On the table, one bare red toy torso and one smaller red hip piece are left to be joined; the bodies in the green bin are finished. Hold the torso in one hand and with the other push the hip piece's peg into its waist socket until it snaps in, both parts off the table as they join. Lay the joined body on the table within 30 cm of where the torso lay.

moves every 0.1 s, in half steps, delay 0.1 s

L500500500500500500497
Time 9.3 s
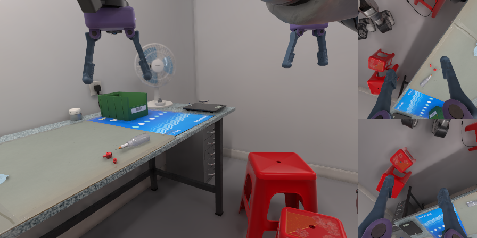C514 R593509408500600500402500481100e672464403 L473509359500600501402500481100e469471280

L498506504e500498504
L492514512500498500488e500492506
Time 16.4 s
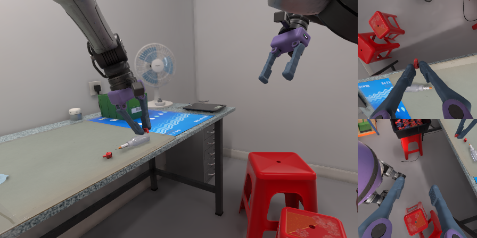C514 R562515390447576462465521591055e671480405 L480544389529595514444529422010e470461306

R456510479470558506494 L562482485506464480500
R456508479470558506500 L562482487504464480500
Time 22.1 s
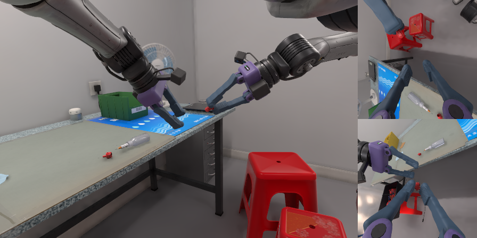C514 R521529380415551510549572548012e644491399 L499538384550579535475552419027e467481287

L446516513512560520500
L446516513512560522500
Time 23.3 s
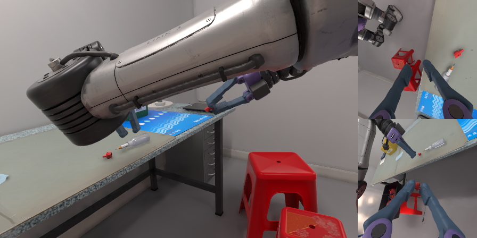C514 R521529380415551510549572548012e644491399 L464548393531595498411530533027e473510321

L442512517514560524503
L442514519514560524500
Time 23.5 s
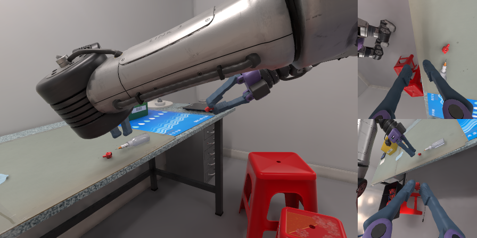C514 R521529380415551510549572548012e644491399 L458549395523597496419522554027e473509324

L444514517514558522500
L448512517514554520500
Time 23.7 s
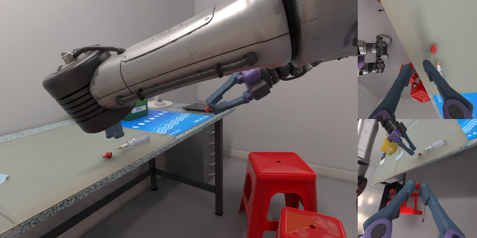C514 R521529380415551510549573548012e644491399 L452551397515599497432512572030e474508326

L456518515510546518500
L470532510508532512500
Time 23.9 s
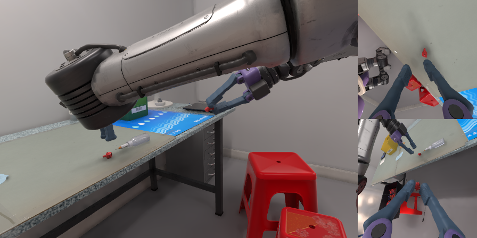C514 R521529380415551510549572548012e644491399 L447552398509600499444506582030e474508326

L484538506506518508500
L492534502
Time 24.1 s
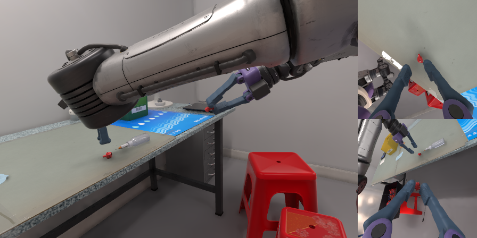C514 R521529380415551510549573548012e644491399 L444556400504600501456501590030e474509326

L498522502
L500510500500500500500
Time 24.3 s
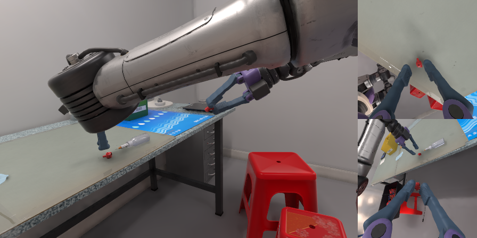C514 R521529380415551510549572548012e644491399 L443559400503600501458500591030e474510326

hold
hold
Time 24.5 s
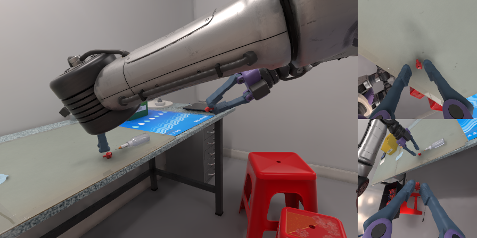C514 R521529380415551510549573548012e644491399 L443560400503600501458500591030e474510326

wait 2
L500504502500500500495
L500510502
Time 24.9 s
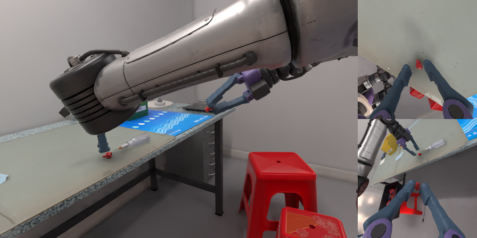C514 R521529380415551510549573548012e644491399 L443560400503600501458500591030e474510326

L502518504
L502524504
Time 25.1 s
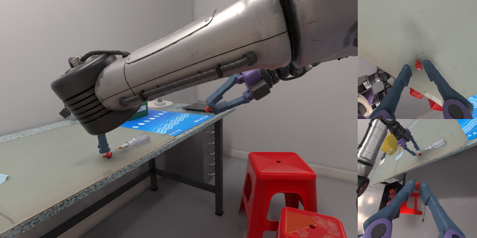C514 R521529380415551510549573548012e644491399 L443562400503600501458500591025e475511327

L502522502
L502520502
